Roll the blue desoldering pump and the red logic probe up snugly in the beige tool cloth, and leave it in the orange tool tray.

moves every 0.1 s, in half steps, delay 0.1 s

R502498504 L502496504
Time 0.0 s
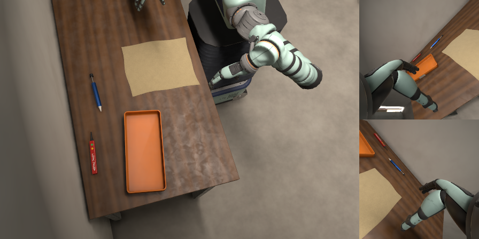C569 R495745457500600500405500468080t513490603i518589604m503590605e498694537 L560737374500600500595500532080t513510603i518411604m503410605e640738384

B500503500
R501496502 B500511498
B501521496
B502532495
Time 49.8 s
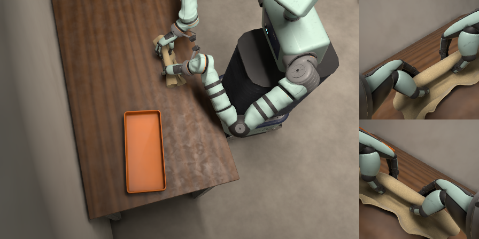C569 R511802437498593464403489476014t513524604i518549605m503553606e541737528 L516802417482593531596511525015t513479605i518451605m503451606e588788352

R502484499m500497499 L502484499
R502476499 L502478499
R503472497 L503472497
R501468493 L501466493
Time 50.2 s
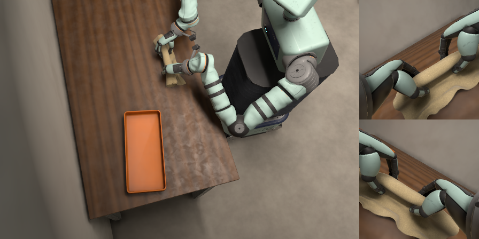C569 R511798437498593464403489476015t513523605i518550605m503552606e542735528 L516799417482593531596511525015t513479605i518451605m503451606e587786352

R501460487 L498458486
R498452481 L498452481
R496448476t500502499 L499450477
R496448471500502500500 L498450470
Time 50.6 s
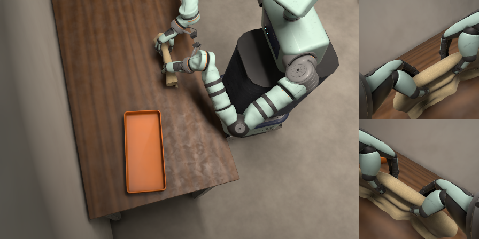C569 R510790433498593464403489476015t513523605i518550605m503552606e542730525 L515790413482593531596511525015t513479605i518451605m503451606e585781349

R498454464t500502500 L496454465
R496464454500502500500t500503500i500499500 L493462453498502501500
R493476438500504500500t500506499i500497499m500496499 L488476437498504501500
R490484426501506502500m500497499 L487486425500504500500
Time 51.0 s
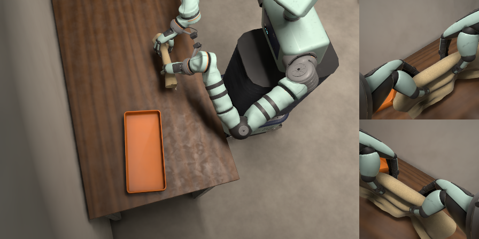C569 R509781424498594465403490478015t513523605i518550605m503552606e541726515 L513781404482594530597511523015t513479605i518451605m503451606e587776343

R490490421499506503500t500504499i500498500 L487490419500506500500
R491492419498506501500i500499500 L485490419501506502500
R490492420498506501500t500503499i500500501 L485492419501506502500
R490492421499506503500 L485492419500506500500
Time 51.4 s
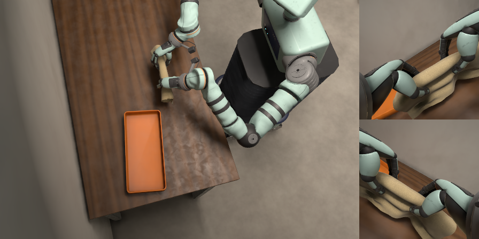C569 R506780406497594465402490482014t512523605i518549605m503552606e540727497 L510780386483593532598511519015t513479605i518451605m503451606e595775336

R490492421499506503500t500502500 L485492419500504500500
R490492420499506503500i500500499 L485492419498504501500
R490492420499506503500 L485492419498506501500
R488492422498506501500 L486490421500506500500
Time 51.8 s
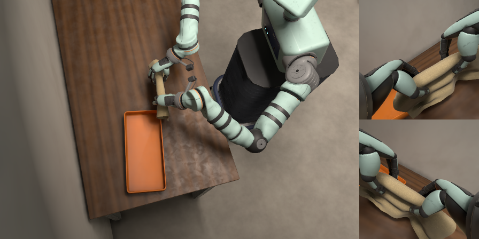C569 R504779388495594465401490486015t512523605i518550605m503551606e544729477 L506779367485593532598511515015t513479605i518451605m503451606e599773331

R488492427498506501500 L486490426500504500500
R491492439499506503500 L488492437498504501500
R495494457 L493494457
R499494477 L497494477
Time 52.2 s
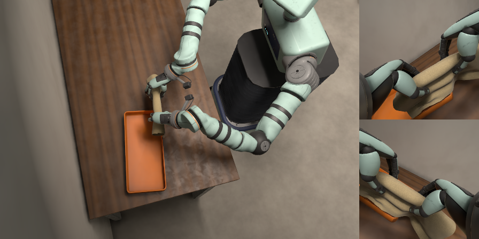C569 R502778372494594466401490490015t512523605i518550605m503551606e552734460 L504778352486593533599511511015t513479605i518451605m503451606e599770330

R499496494 L499494494
hold
hold
hold
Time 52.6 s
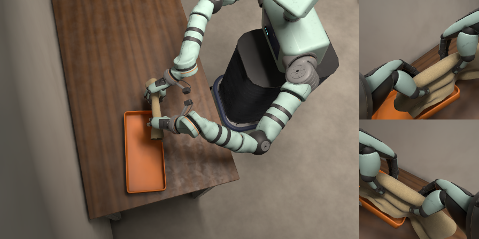C569 R501778370493594465401489491015t512523605i518550605m503551606e553735459 L503778350486594532599511511015t513479605i518451605m503451606e599770330

hold
hold
R502496506 L502494504
hold
hold
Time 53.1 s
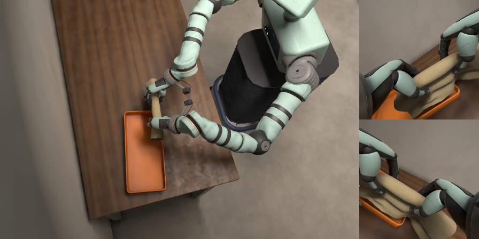C569 R501778370493594465401489491015t512523605i518550605m503551606e553735459 L503778350486594532599511511015t513479605i518451605m503451606e599770330

hold
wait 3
B501501500
B502502500
B503503500
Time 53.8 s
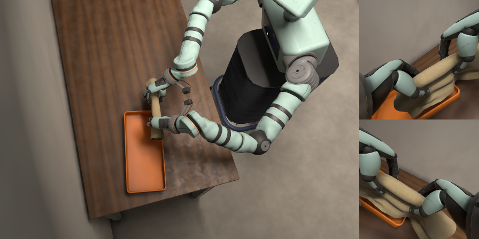C569 R501778369493593465401489491015t512522605i518550605m503551606e552735458 L503778349486594532599511511015t513479605i518451605m503451606e599770330

B504505500
L502496504 B504506500
R503496503 B505506500
B506507500
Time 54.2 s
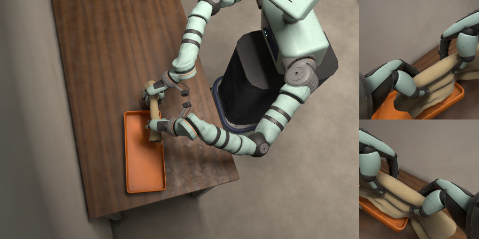C569 R500778366493594465401489491015t512523605i518550605m503551606e551735456 L501778346486594532599511511015t513479605i518451605m503451606e597770327

L502496504500502500500 B506507500
B506507500
B507508500
L503494503 B507508500
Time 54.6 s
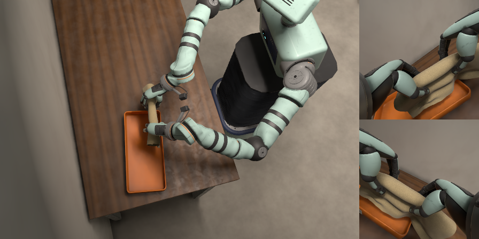C569 R497778363493594465401489491015t512523605i518550605m503551606e549735452 L499778343486594533599511510015t513479605i518451605m503451606e595770323

B506507500
B506507500
B505507500
B504505500
